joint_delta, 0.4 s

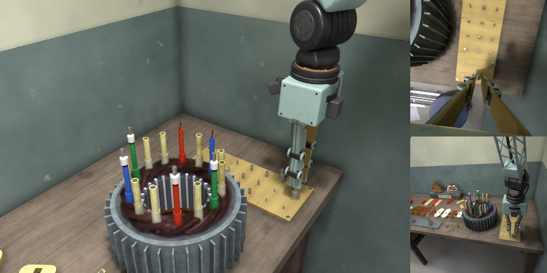R joints 24 45 111 1 24 -25, 692 -297 69, 0 1 -100, 0 -100 -1, 18. Torso joints 166. Camera 467 334 565, 52 -67 -52, -79 -61 -1

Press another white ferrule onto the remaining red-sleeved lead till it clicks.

R498505501493491508500
